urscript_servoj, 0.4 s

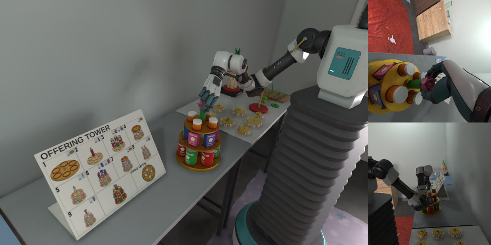R joints 14 34 121 46 -82 -43, 501 -312 274, 40 -24 -88, 56 83 3, 31, tips 16 19 124, 25 65 125, 6 64 125, -10 42 56, -22 42 51. Torso joints 446. Base. Camera 1115 363 721, -52 -69 -50, -81 58 6
servoj([0.2490, 0.5950, 2.1126, 0.8054, -1.4338, -0.7532])
rq_move(173)
set_thumb([0.016, 0.019, 0.124])
set_index([0.025, 0.065, 0.125])
set_middle([0.006, 0.064, 0.125])
set_ring([-0.010, 0.042, 0.056])
set_little([-0.022, 0.042, 0.051])
set_torso([0.446])
set_base([0.000, 0.000, 0.0000])

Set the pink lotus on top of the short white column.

servoj([0.2393, 0.5953, 2.1118, 0.8027, -1.4244, -0.7569])
rq_move(215)
set_thumb([0.016, 0.030, 0.122])
set_index([0.024, 0.058, 0.123])
set_middle([0.006, 0.059, 0.122])
set_ring([-0.010, 0.042, 0.057])
set_little([-0.021, 0.041, 0.052])
